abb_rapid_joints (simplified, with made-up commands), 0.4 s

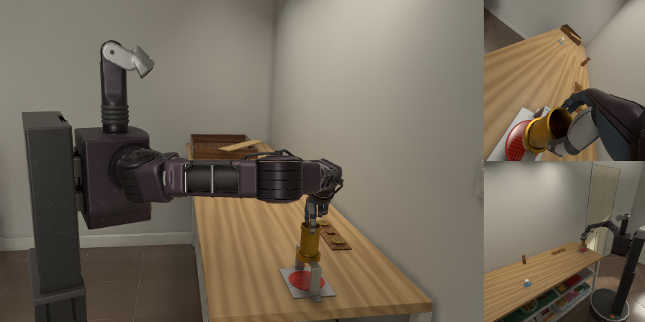R joints 105 55 -114 92 117 -46 -32, 533 -192 180, -1 -1 -100, 53 85 -1, 50, tips 12 9 104, 21 72 105, 5 72 105, -8 34 53, -18 33 48. Torso joints 678. Base. Camera -158 -1006 627, 48 84 -25, 87 -48 4
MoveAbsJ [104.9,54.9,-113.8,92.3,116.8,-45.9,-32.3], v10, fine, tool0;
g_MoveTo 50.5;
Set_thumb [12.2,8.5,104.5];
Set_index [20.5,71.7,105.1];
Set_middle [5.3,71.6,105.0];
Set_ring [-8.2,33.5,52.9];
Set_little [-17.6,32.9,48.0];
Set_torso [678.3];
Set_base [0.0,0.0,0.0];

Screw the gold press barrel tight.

MoveAbsJ [111.8,55.2,-121.1,108.4,72.5,-44.6,43.3], v200, fine, tool0;
g_MoveTo 35.3;
Set_thumb [14.0,26.4,102.5];
Set_index [19.5,59.7,104.1];
Set_middle [5.3,60.6,103.0];
Set_ring [-8.1,33.5,50.0];
Set_little [-17.3,32.9,45.0];
Set_base [0.0,-0.1,0.0];
